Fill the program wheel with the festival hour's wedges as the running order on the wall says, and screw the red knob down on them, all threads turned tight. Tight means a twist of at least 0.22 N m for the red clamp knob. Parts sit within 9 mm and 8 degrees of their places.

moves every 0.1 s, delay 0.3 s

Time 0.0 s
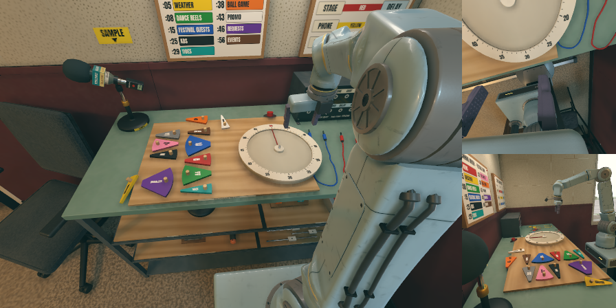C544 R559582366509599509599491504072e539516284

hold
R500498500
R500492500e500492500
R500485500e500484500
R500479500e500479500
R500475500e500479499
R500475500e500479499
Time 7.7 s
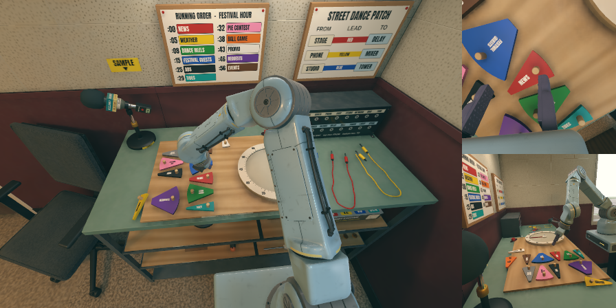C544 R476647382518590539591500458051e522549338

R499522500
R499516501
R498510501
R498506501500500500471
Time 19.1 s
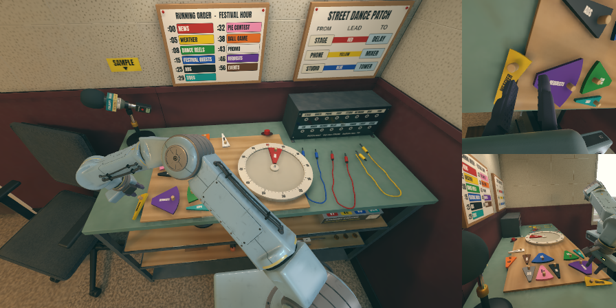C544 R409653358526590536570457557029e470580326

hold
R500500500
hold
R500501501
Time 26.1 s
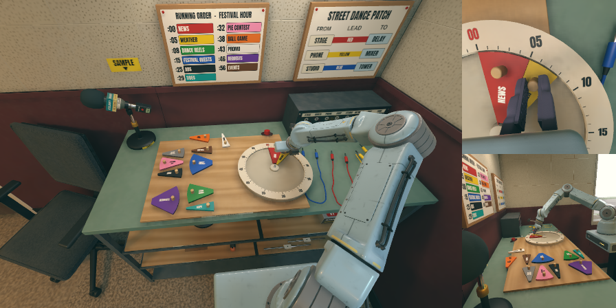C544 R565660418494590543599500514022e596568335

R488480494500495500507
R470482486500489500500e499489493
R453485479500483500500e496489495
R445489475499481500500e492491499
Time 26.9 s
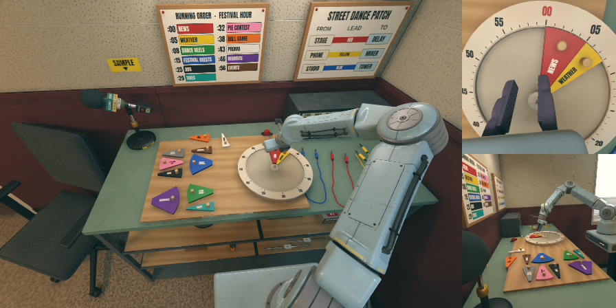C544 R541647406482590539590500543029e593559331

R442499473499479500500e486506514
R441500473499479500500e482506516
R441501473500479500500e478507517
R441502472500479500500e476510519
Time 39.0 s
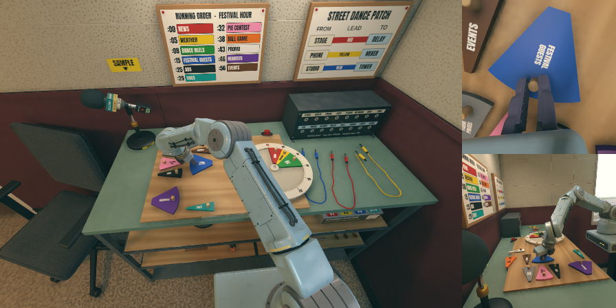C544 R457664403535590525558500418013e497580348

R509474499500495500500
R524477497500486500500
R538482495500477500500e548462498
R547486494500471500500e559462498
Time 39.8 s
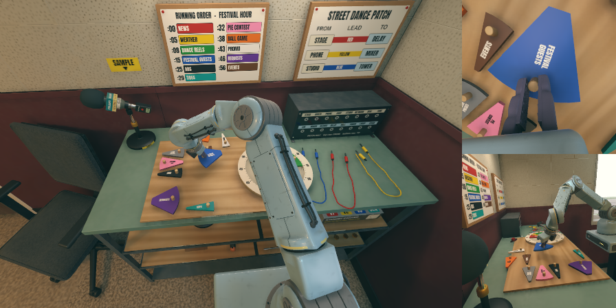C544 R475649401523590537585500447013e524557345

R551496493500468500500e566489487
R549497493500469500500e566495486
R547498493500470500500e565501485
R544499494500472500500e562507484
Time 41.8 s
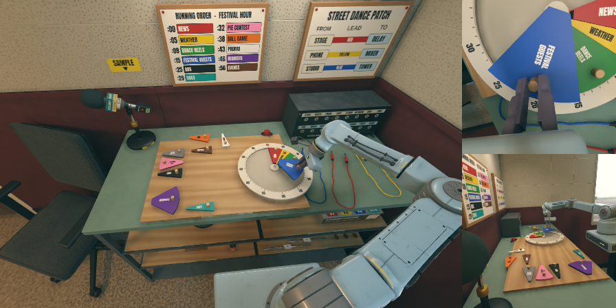C544 R570651384456590499497499600013e630602312

R499503500
R500501500
hold
hold
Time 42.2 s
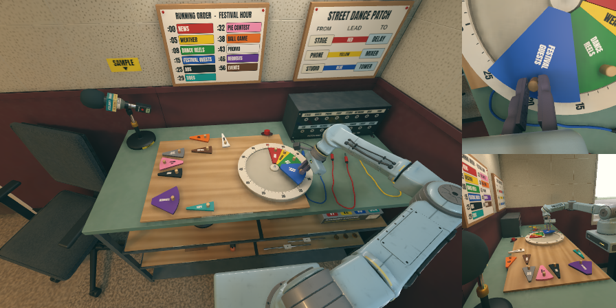C544 R572655384457590497493500600013e630604312

hold
R500501500
R499503500
R498504501501500499500e500505501
R499505501e500506501
R500506500e500505501
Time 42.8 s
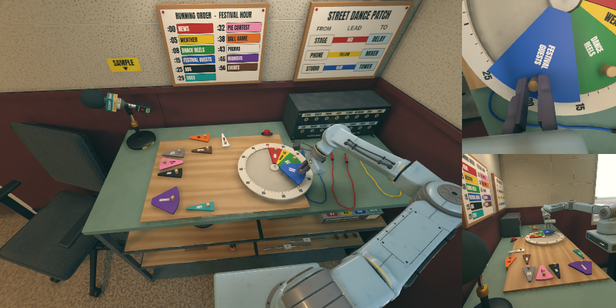C544 R572656384457590497494500600013e630604312

R500506500e500505501
R500505501
R500505501
R501504501
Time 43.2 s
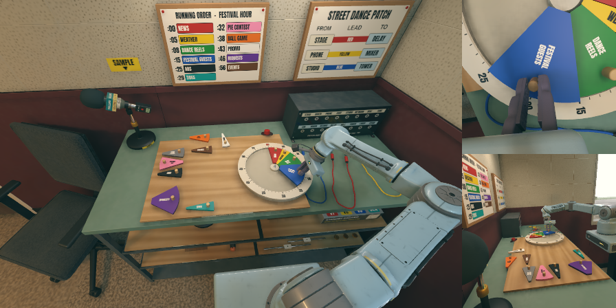C544 R571658384458591498493499600013e630607313

R501503500
hold
hold
R500502501499500500510
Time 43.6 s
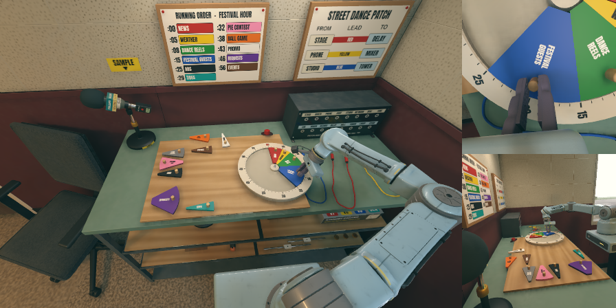C544 R571660385458591498493499600013e630608313

R500500501499500500509
R500492502
R499483502
R493480502
R484481501500502500506
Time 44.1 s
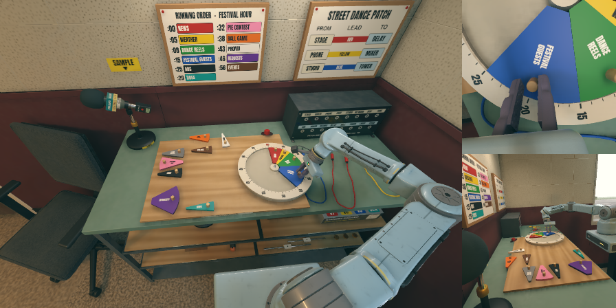C544 R571659385458590497493500600022e629607313

R465483502500504500500e491488512
R448486504500505500500
R438489505500506500500
R438492504500507500500e475484528
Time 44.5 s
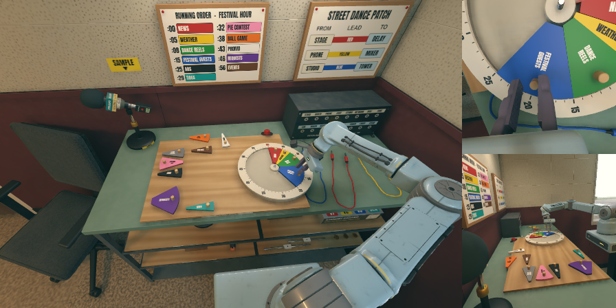C544 R567651386458591498496500600025e627600316

R437494504500507500500e472487530
R436496504500507500500e468486531
R436496504500507500500e464485531
R435498504500507501500e459485531
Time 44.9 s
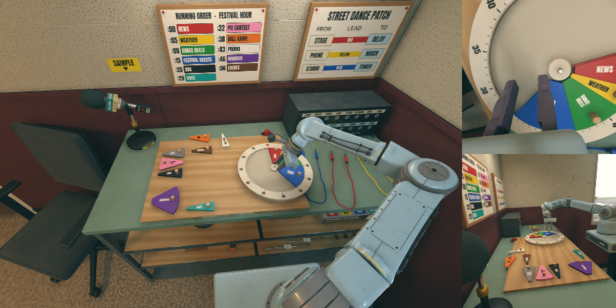C544 R540647387458591502505500600028e616593329

R435499504500507500500e455485530
R437499504500507500500e453487528
R437500504500507500500e451489526
R437501504500507500500e447490524
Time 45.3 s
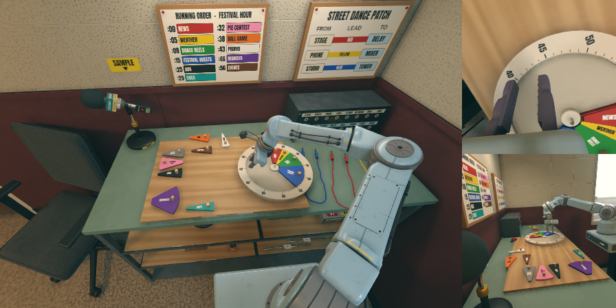C544 R512646389458591506515500599028e598586343

R437502504501507500500e445492521
R437503504501507500500
R437504504500506500500
R437506504500506500500e440502513
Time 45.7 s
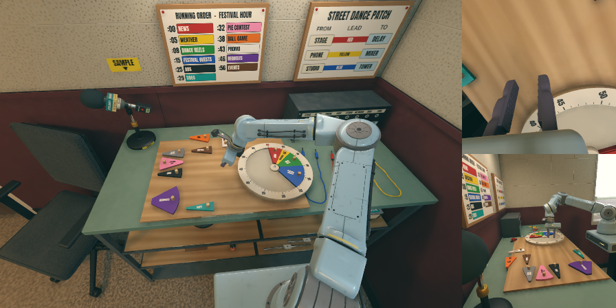C544 R484646391459591511526500597028e574582354

R438509504500507500500e440507510
R441511504500507500500e441510507
R453513503501505500500
R469515503501503500500
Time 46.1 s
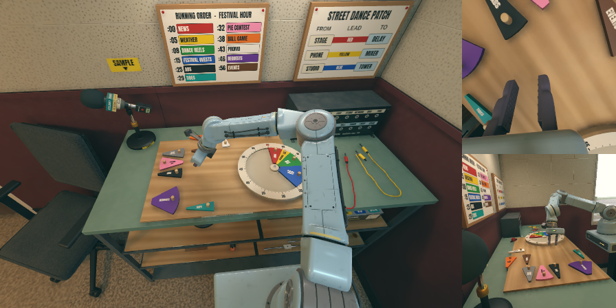C544 R456648392460591515535500594028e548582359

R485514502500502501500
R496512501
hold
R501502500
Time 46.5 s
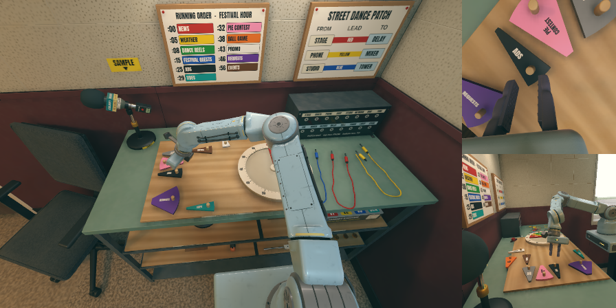C544 R438654393461591518541500591028e533587361

hold
hold
R499506499
R497513498
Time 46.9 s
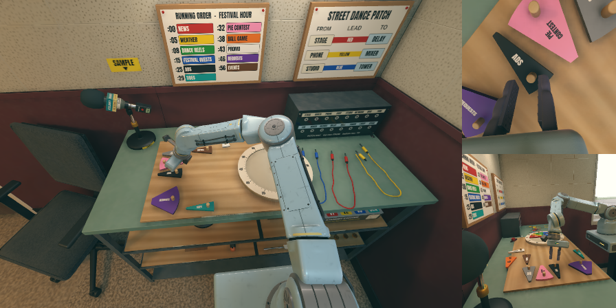C544 R438656393461590518542500591028e533588361

R497516497
R499514497
R500510497
R499507498500500500472
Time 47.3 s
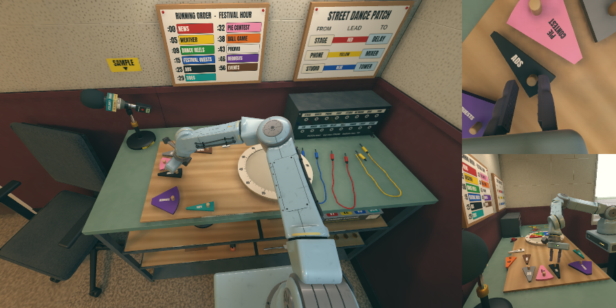C544 R437661393461590518542500591028e532590361

hold
hold
hold
hold
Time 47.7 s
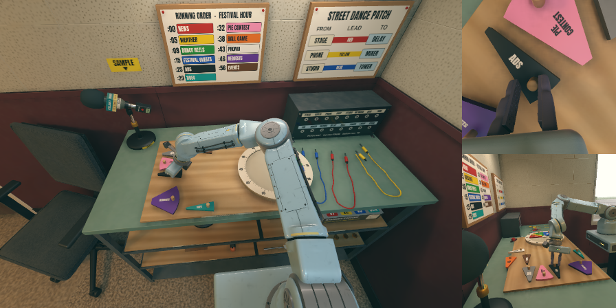C544 R437664392461590518542500591013e531591362

hold
R500499500
R500493500
R501485500
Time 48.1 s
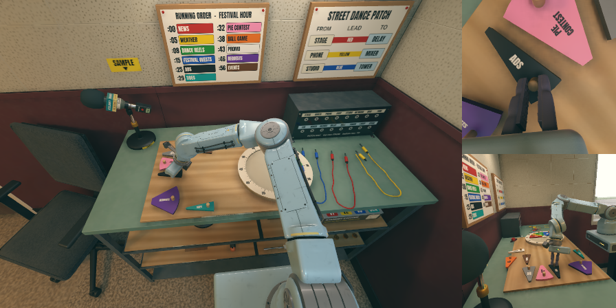C544 R437664392461590518542500591012e531591362

R503478499500501500500e505487497
R508475498500503500500e509483496
R524477496500507500500e520474493
R541480494500512500500e531465489
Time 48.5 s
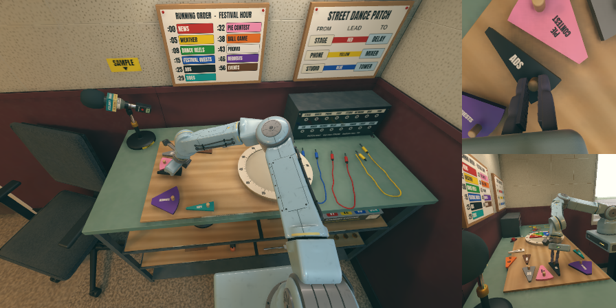C544 R438658392461590518542500591012e532587361

R554485492500516500500e538461485
R557490490500517500500e537462481
R559492490500518499500e536463478
R561494490500518499500e534466476
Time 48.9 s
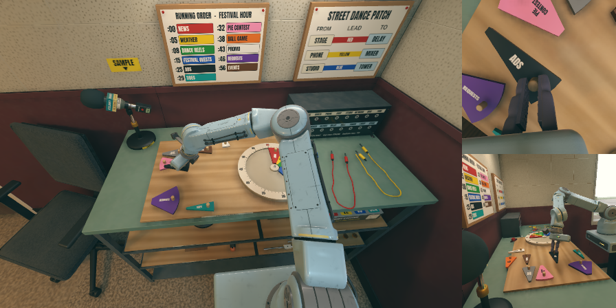C544 R453650389464590524557500582012e544573356

R561495490500518500500e533468474
R561497490499518500500e531472473
R560498490499518500500e529474472
R561498490500518500500e527477472
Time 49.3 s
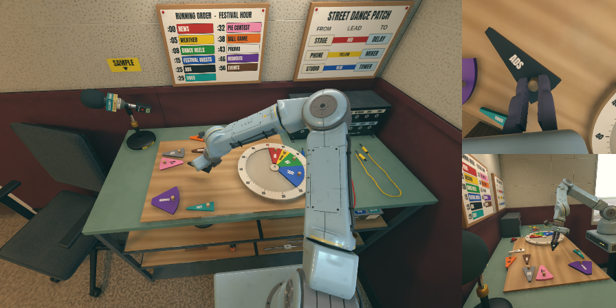C544 R480647384472590533577500564012e560558345

R562499489500519499500e527480472
R560500489500518500500e526484473
R560501490500518500500e525486472
R563502490500519500500e525488472
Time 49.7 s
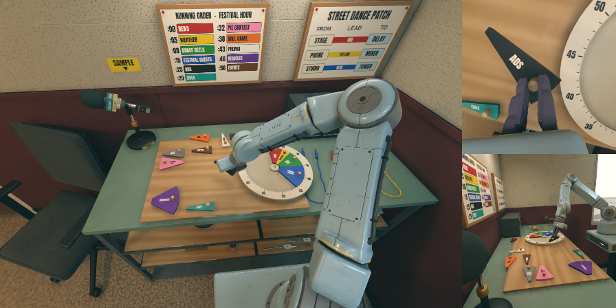C544 R506646380483590539591500540012e572548333

R561503489500518499500e524491474
R561504489500518499500e525494474
R561507489500518500500e525498476
R558509490500518500500e524501480
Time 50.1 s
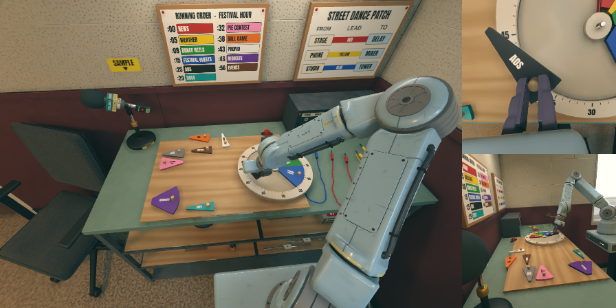C544 R537647374496590543599500510012e584543321

R543511492500513500500e520506488
R525513495500508500500e515510497
R511513499e511512504
R503512500
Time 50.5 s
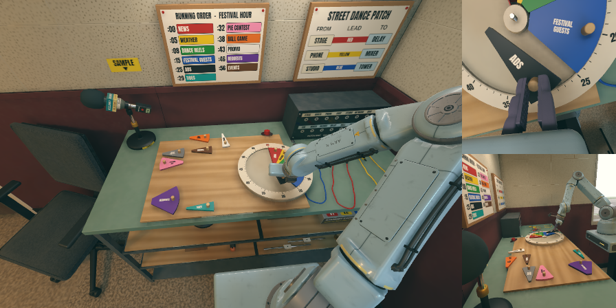C544 R556651370504590543599501489012e594543312

R500508500
R499504500
R500501500
hold
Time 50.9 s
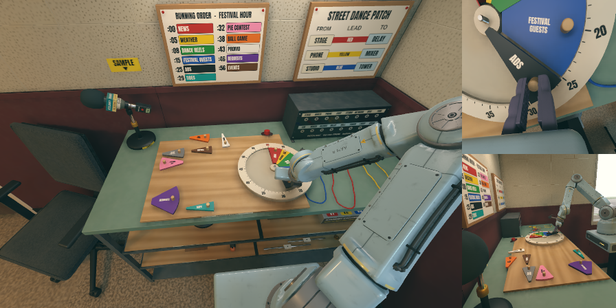C544 R559655370506590542599500486012e598548314

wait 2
R500501499
R500503498500501500500
R501504498
R501505498
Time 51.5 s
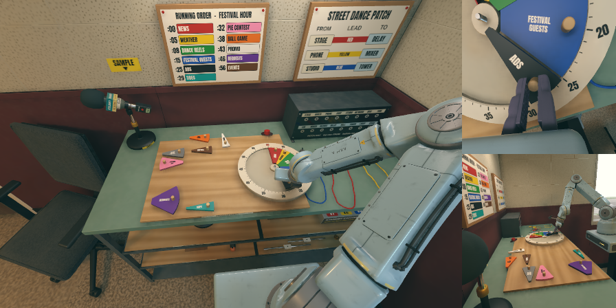C544 R559656370506590542599500486012e598548315

R501506499
R500506500
R500505501
R501505500
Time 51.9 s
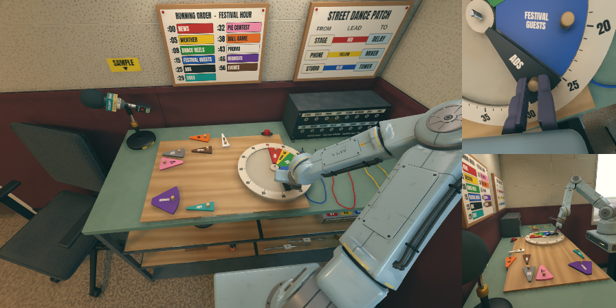C544 R560658369506590542599500486012e599550316

R501505500
hold
R500500500
hold
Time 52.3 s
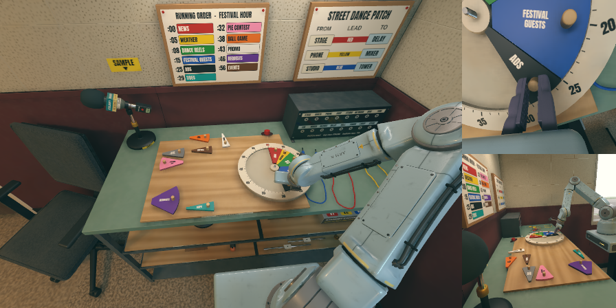C544 R560660370506590543599501486012e600552317

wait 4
R501500499499500499510
R502499499499500499509
R502492500500500500500
R501485500
R496480499500498500500
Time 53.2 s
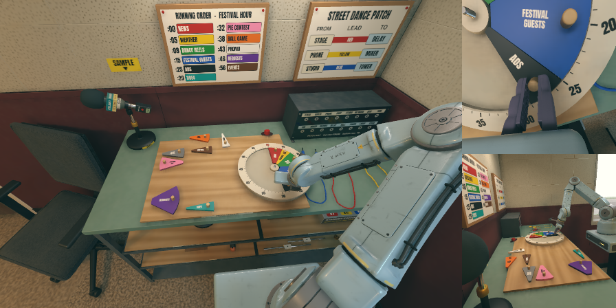C544 R560660369506591542599500486019e600552317

R489479497500496500507
R472481494500489500500e482482493
R455483490499483500500e479485499
R443487488499479500500e476488506
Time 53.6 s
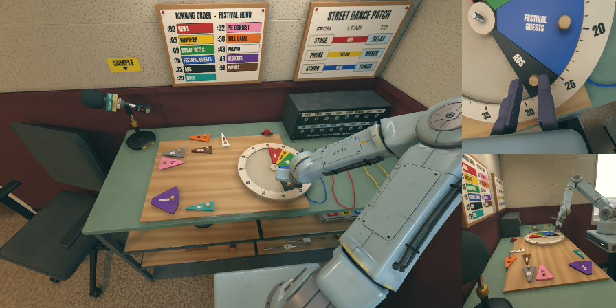C544 R559653369506590542599500488022e594543312

R440492487499477500500e476493511
R439495487499476500500e476497515
R440497487499477500500e476500518
R438499486499477500500e475503522
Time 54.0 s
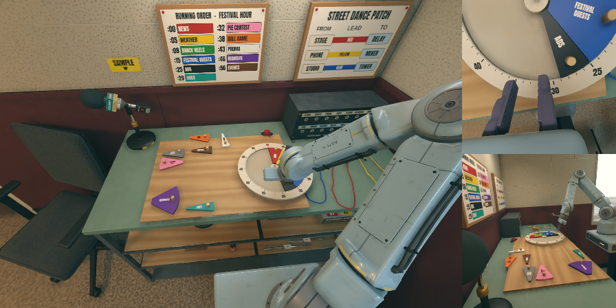C544 R539647365495591541599500514029e584538314

R440501486499477500500e474506524
R440503486499477500500e472509527
R440506486499477500500e470513528
R440509486499477500500e467517530
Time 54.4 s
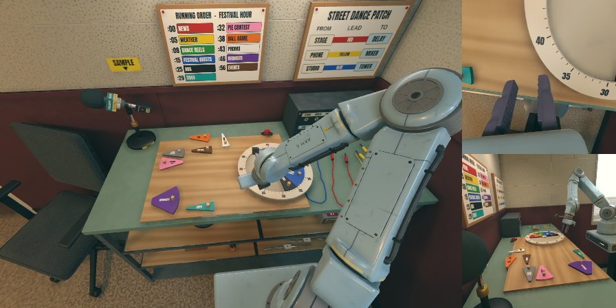C544 R510646358480592535586499551029e573539323

R444513486499479500500e466520531
R460515491500485500500e475521526
R475516494500490500500
R489513497
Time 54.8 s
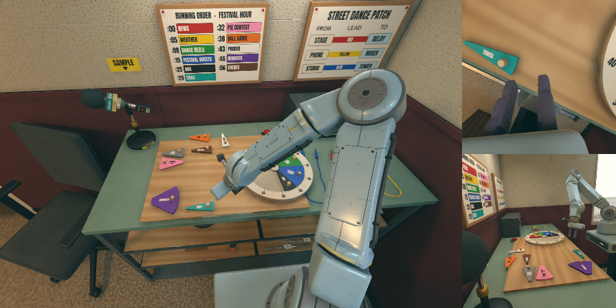C544 R487649353471592526567500574029e559546336

R497510499
R500506501
R501502500
hold
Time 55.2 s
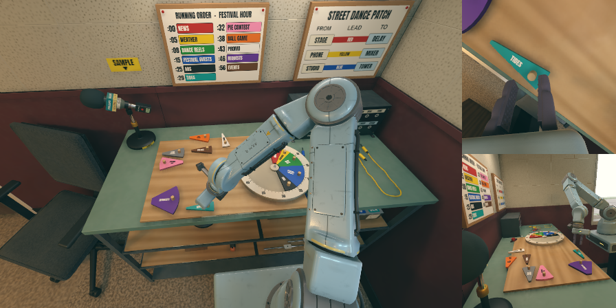C544 R478655350468592522557500582029e553553343

R500500500
R500501500
R499507498500499500500
R499514497
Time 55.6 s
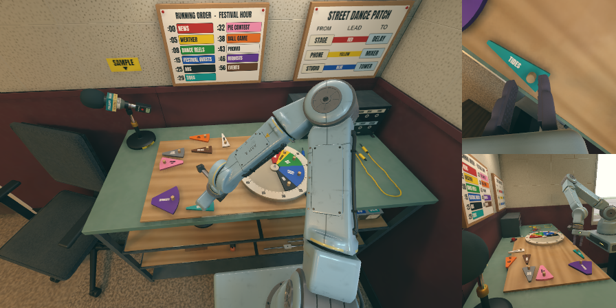C544 R478656350468592522558500582029e554553343

R498516497e499518514
R498514497
R499510498
R499507498500500500472
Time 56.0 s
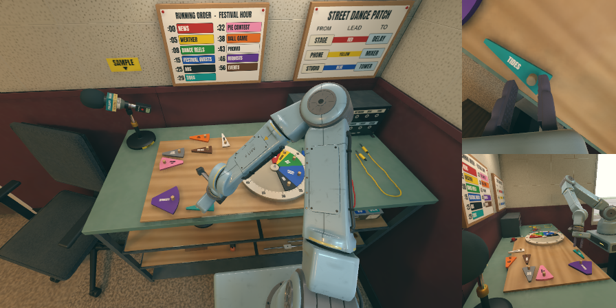C544 R477661349468592522557500582029e553559347

hold
hold
R500500500
hold
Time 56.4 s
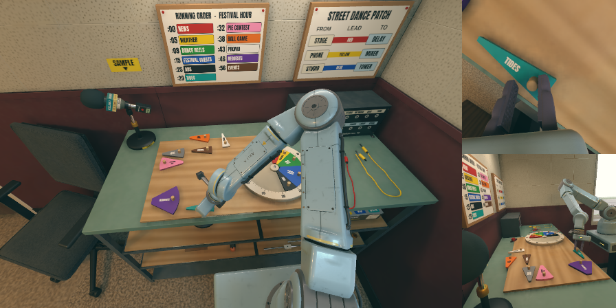C544 R477664349468592522557500582020e552562349

hold
R500499500
R500492500
R501484500
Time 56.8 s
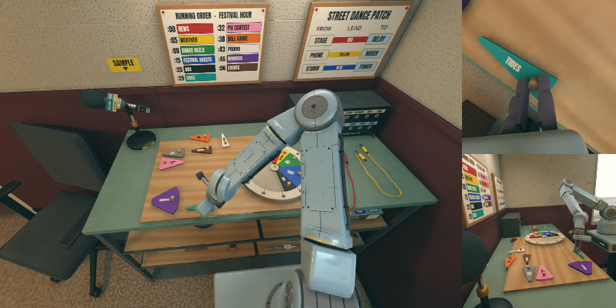C544 R477664349468592522557500582012e552562349

R504476501500502500500
R510471503500506500500e508470476
R525474506500516500500e517471473
R541478511500526501500e522472469
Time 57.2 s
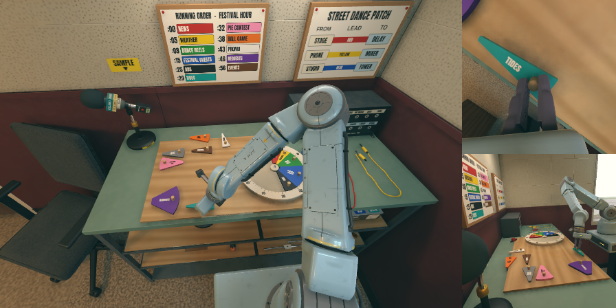C544 R478658349468592523558500582012e553555344

R549485513500531500500e521475471
R551490513500533500500e518479473
R552494513500533500500e515483476
R552496513500533500500e512486478
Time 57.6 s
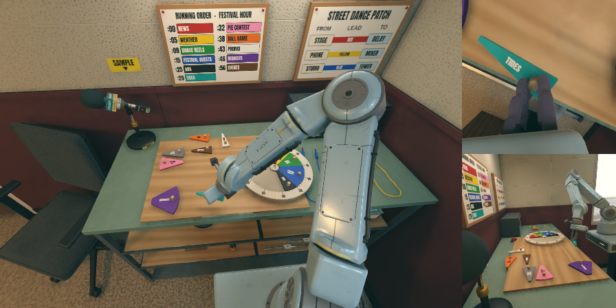C544 R493648353477592532582500557012e561543332

R552498513500534499500e510489481
R551500513500533499500e508492485
R551501513500533500500e508494489
R552502513500533500500e508497493
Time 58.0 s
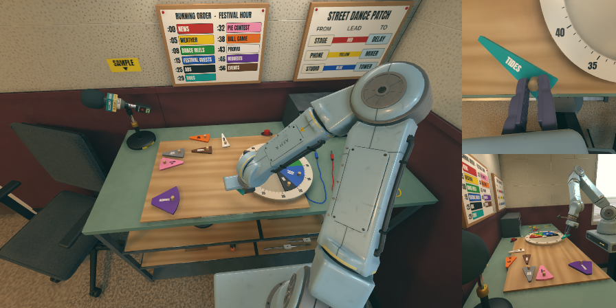C544 R516646358495592539599500511012e567536322

R551506512500533500500e508501497
R549509512500532500500e509505502
R538512510500525499500e508509508
R526515507500517499500e507512512
